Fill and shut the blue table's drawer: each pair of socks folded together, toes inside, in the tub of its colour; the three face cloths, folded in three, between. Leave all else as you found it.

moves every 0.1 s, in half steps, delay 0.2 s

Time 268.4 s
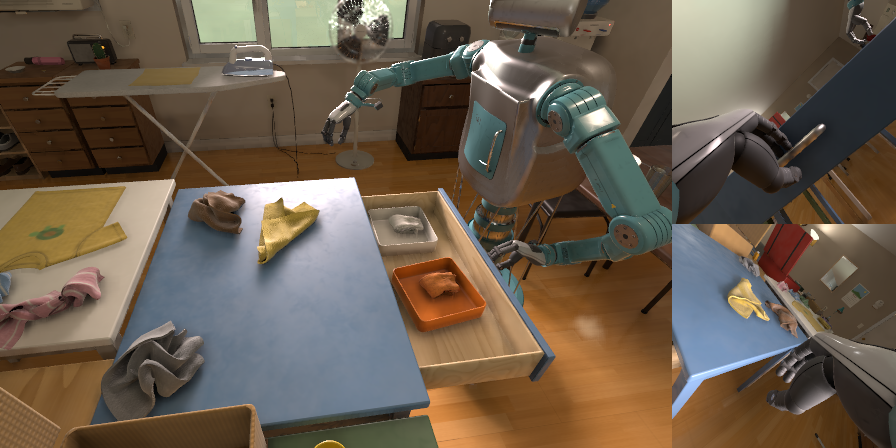C539 R503646544485598490419482444024t515527625i521567625m504567625e570610622 L619691437419557486556582510032t516477624i521430625m504429625e672628401

L502500501
L512496503
L524486503
L530464506e503482488
L528444505
L517426500
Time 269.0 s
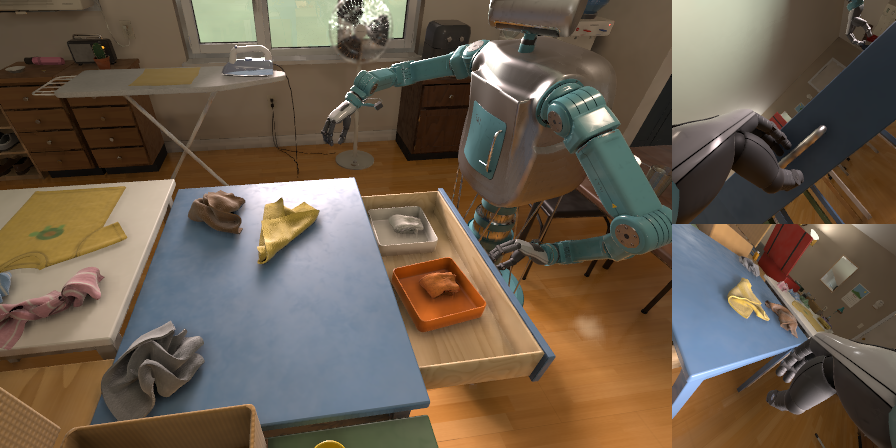C539 R503646544485598490419482444024t515527625i521567625m504567625e570610622 L622690437419557486556582510035t515478625i521429625m504428626e673627401

L503416497
L483422493
L464438488
L440456482
L423470477500500500500
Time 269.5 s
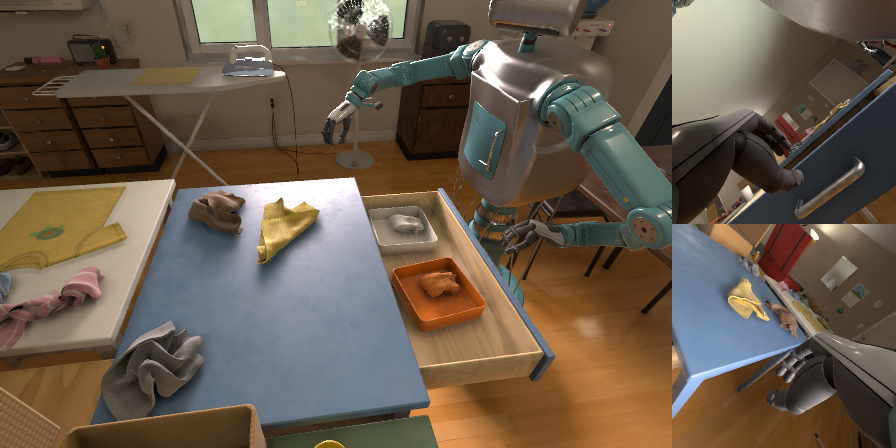C539 R503645544485598490419482444024t515527625i521567625m504567625e570610622 L624671437420558486557582510035t515478625i521429625m504428626e672615393

L418480478501500498500
L418488480502500496500
L417492481502500496500
L417494481502500496500
L417492481500500496500
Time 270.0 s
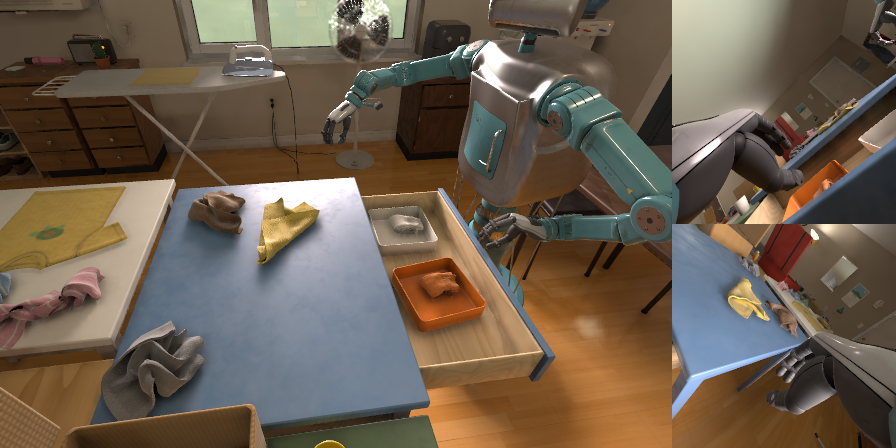C539 R503645544485598490419482444024t515527625i521567625m504567625e570610622 L605663432421559486558581510035t515478625i521429625m504428626e665607388

L416490483500500494500
L417488486501500492500
L419484487503500488500
L418480488503500486500
L418478490503500488500
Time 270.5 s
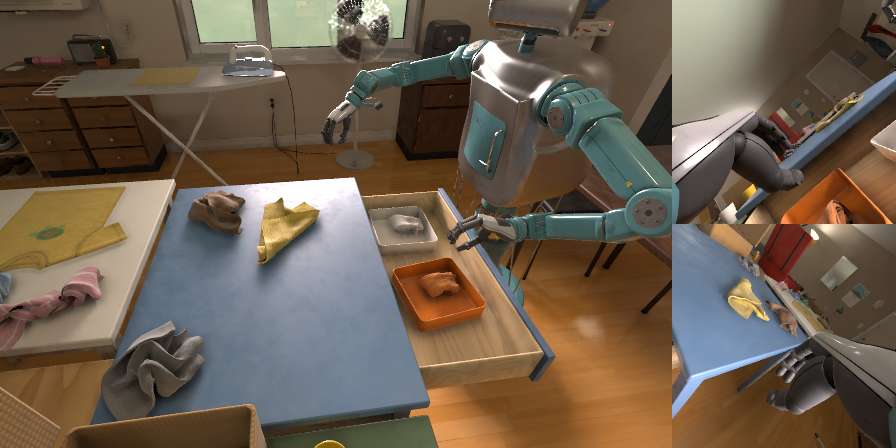C539 R503645544485598490419482444024t515527625i521567625m504567625e570610622 L583661428424563486562577511035t515478625i521429625m504428626e659604386

L419476493501500487500
L422476494501500487500
L441480497502500490500
L464488498502500494500
L483494500
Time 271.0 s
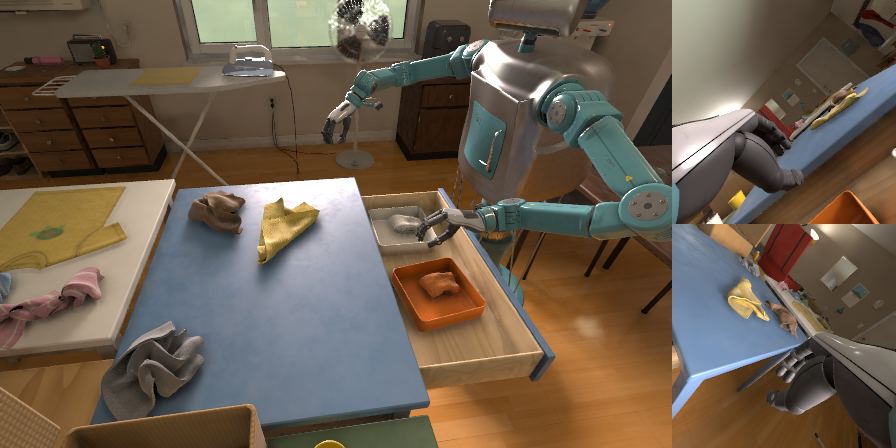C539 R503645544485598490419482444024t515527625i521567625m504567625e570610622 L561656425432572488571569512035t515478625i521429625m504428626e653604385

hold
hold
hold
B501498502
B502490508
B503479516
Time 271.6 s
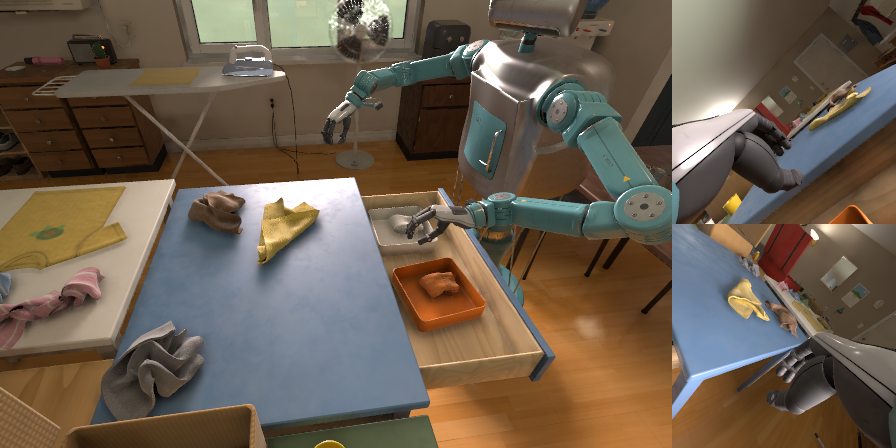C539 R503645544485598490419482444024t515527625i521567625m504567625e570610622 L556654425434574488573567513035t515478625i521429625m504428626e652605385

B505468525
B507458532
B508450538
B510444543
B511440547
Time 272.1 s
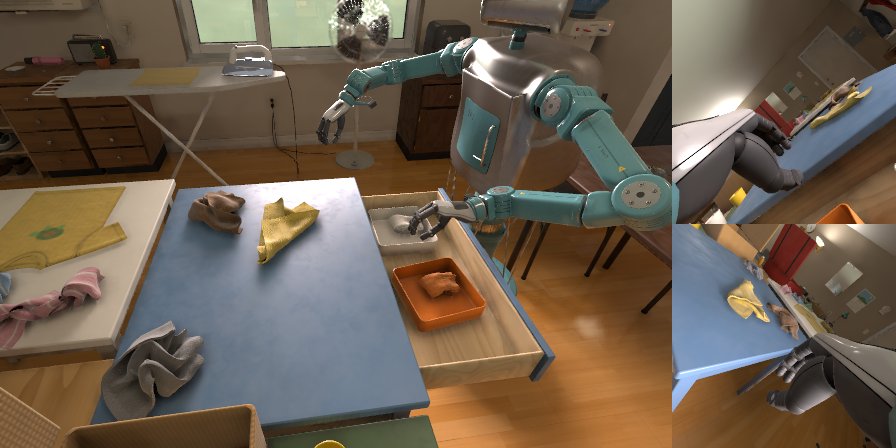C539 R497645545486598489423482438024t515527625i521567625m504567625e558610628 L559654431435574484572567518035t515478625i521429625m504428626e657605398

B511437549
B512437550
B512438549
B511442545
B509447541
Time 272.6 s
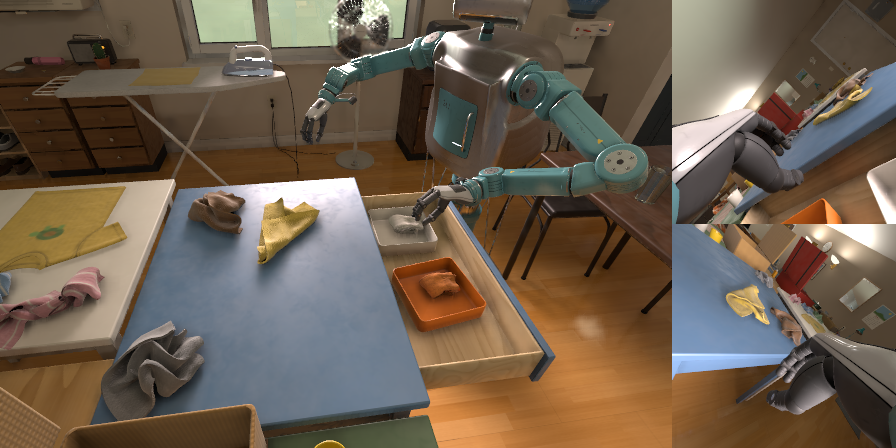C539 R482645548488598487436482425024t515527625i521567625m504567625e527610640 L563654447439574472567567531035t515478625i521429625m504428626e666605432

B508454536
L501500498 B506463530
B504473522
B502483513
B501493505
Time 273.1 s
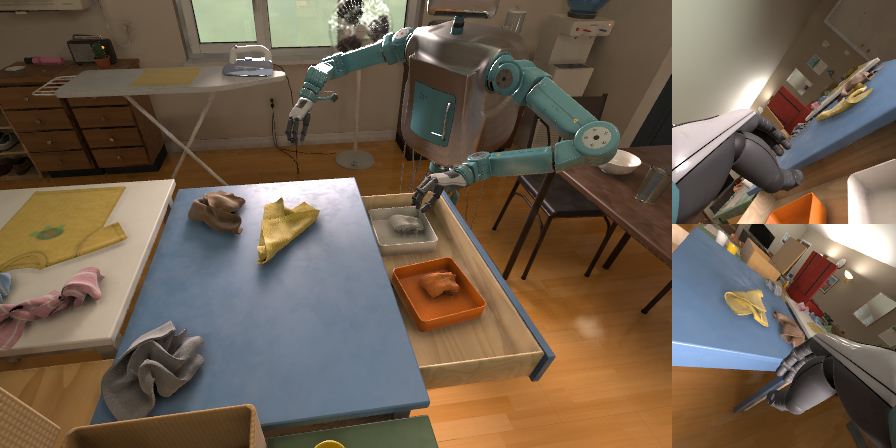C539 R468646547491598485448482416024t515527625i521567625m504567625e500610646 L565654460444574463562567541035t515478625i521429625m504428626e668605461

B502496504
B504492510
B507485518
B510478525
B513472532
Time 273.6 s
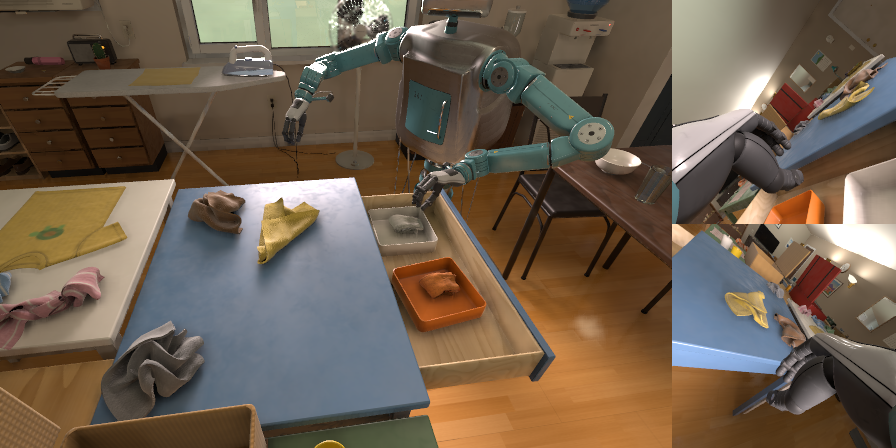C539 R466645545491598485451482415024t515527625i521567625m504567625e493610645 L565654462445574461560567543035t515478625i521429625m504428626e669605467

B516466538
B518461544
B521457550
B524453555
B526449560
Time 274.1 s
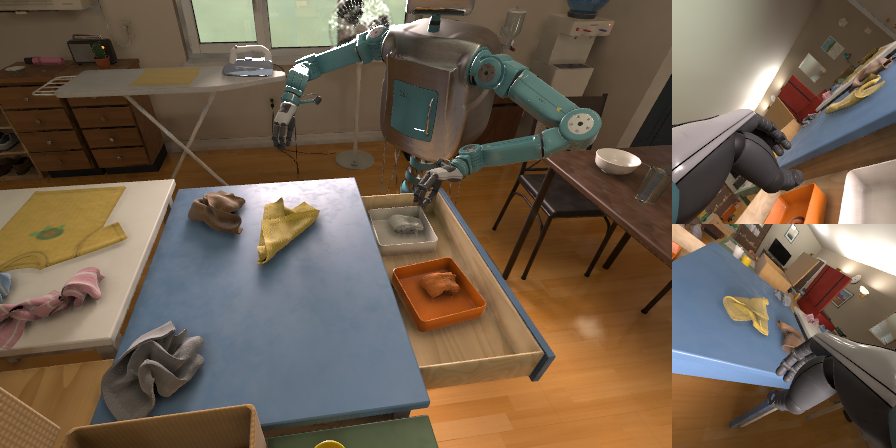C539 R457645535493598484463482409024t515527625i521567625m504567625e471610637 L567654465451574454554567551035t515478625i521429625m504428626e668605484

B527445564
B529443567
B531441569
B532439572
B532438573
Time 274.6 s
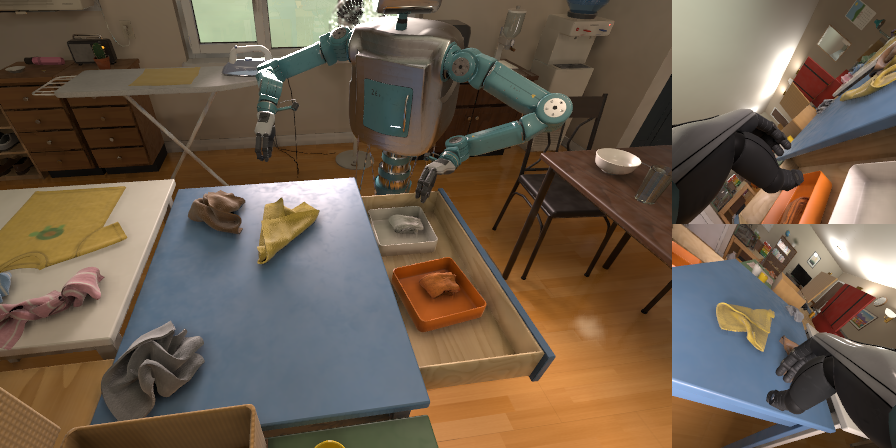C539 R445645513497598483485482403024t515527625i521567625m504567625e434610616 L568654471463574444541567562035t515478625i521429625m504428626e662605513

B532438573
B532438573
B532439573
B531440571
B530442568
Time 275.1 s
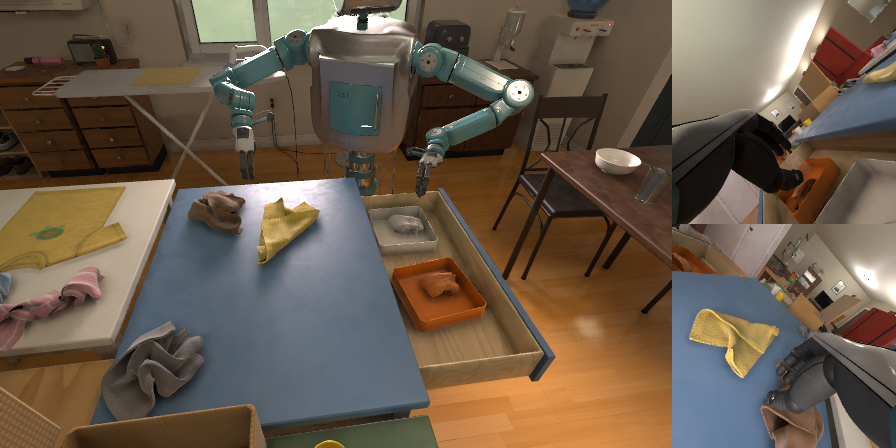C539 R437645484502598483513483402024t515527625i521567625m504567625e398610579 L567654478480574436521567571035t515478625i521429625m504428626e646605545

B528445565
B526448561
B524452557
B522456552
B520460547
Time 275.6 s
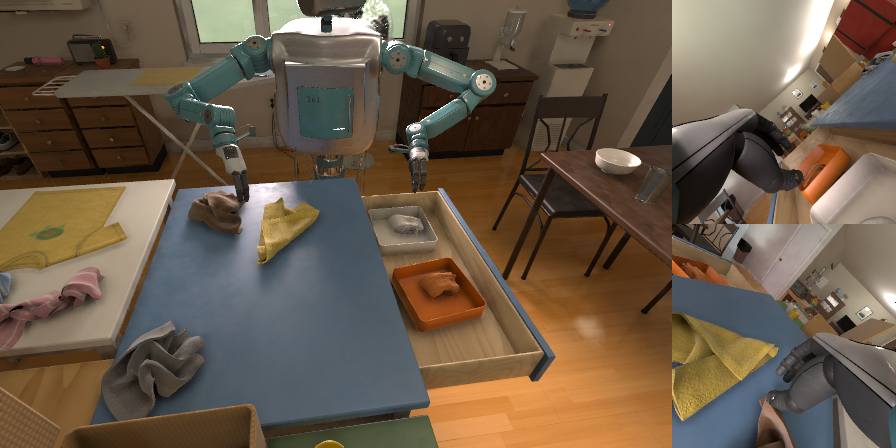C539 R438646456506598484538483409024t515527625i521567625m504567625e376610538 L565654484498574433502567574035t515478625i521429625m504428626e624605569

B517465541
B514470534
B511476527
B508482521
B505488514
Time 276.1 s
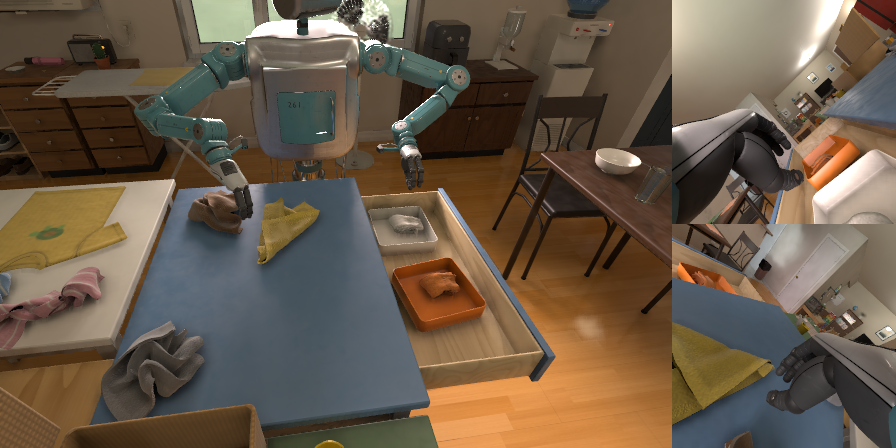C539 R443646438509598485553483417024t515527625i521567625m504567625e367610508 L563654487510574433490567573035t515478625i521429625m504428626e606605582

B502495506
hold
hold
hold
hold
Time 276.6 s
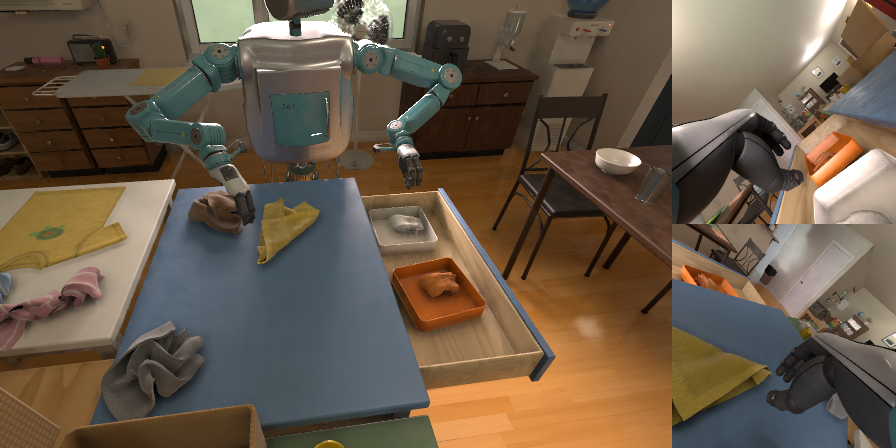C539 R445645433510598486557482420024t515527625i521567625m504567625e366610500 L563654488513574434486567573035t515478625i521429625m504428626e601605585

R498500506 L501500487502500501500t500498500i500502501m501503500
R495498511 L504500474506498500500t500494499i500502500m501502499
R491496522502502501500 L508504449512498503500t500498500i500501500m500502500
R486496533 L507506429517498505500i500501500
R485496543502502501500 L506508421520496504500
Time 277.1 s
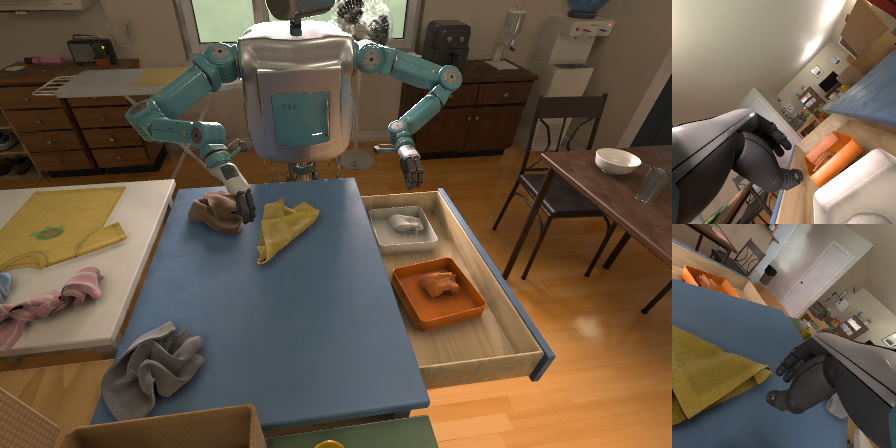C539 R445645435510598485557482420024t515527625i521567625m504567625e365610501 L563654486513575436486566574031t516476624i521430626m504430625e601607583

R483498547504502502500 L506510421520496504500
R486498550504502502500 L506514422517496505500
R488498551504502502500 L507518425517496505500
R488498556504502502500 L506522427520498504500e479518429
R489500560503502503500 L503524428520498504500e477512428
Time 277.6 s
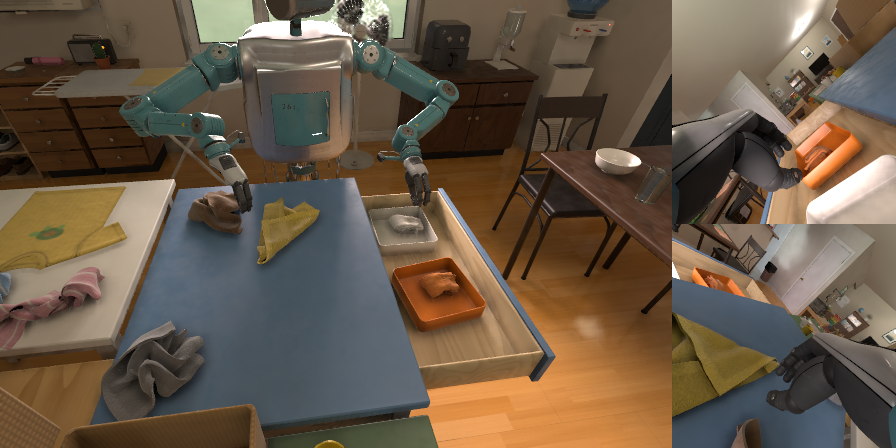C539 R441644446509599487556485418024t515527625i521567625m504567625e359608506 L565658466512586450481552583030t515476624i521431626m504431625e597617570

R492500563503500503500 L503530430519496506500e471512428
R492500568506500502500 L503538434519494506500
R490500573506500502500 L502544436517496505500
R488502573506500502500 L501546440517496505500
R491500555 L501536455514496503500
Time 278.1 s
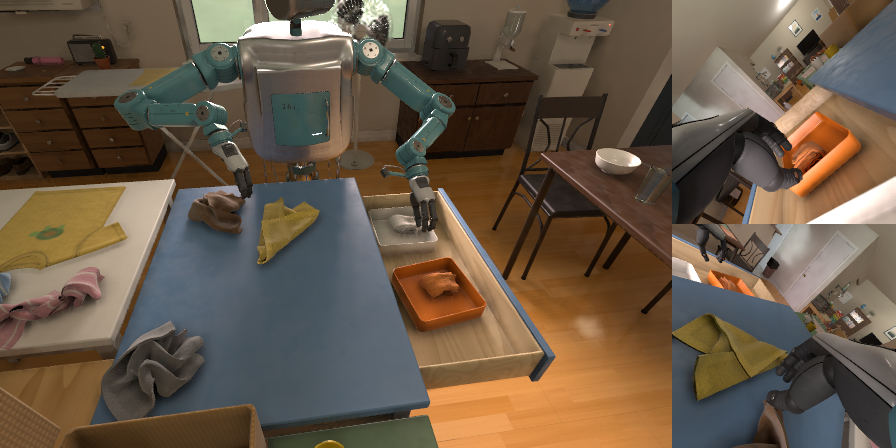C539 R438644462507599490555488417024t515527625i521567625m504567625e353606512 L566666448509594466476535591030t515476624i521431626m504431625e590621551

R495500535504500502500 L501524472508498501500
R498500516 L501512487
hold
L500500500
hold
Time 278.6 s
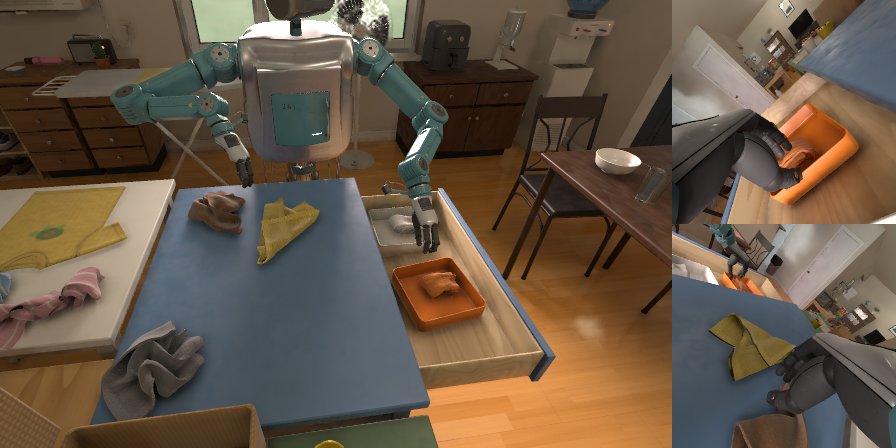C539 R436644475505600493555491417024t515527625i521567625m504567625e349604517 L566674438507597477473524593030t515476624i521431626m504431625e582623540

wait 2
L491502494504500502500
L481506488507500503500
L463510479511498505500
L453516472516498504500
L459522475517500505500
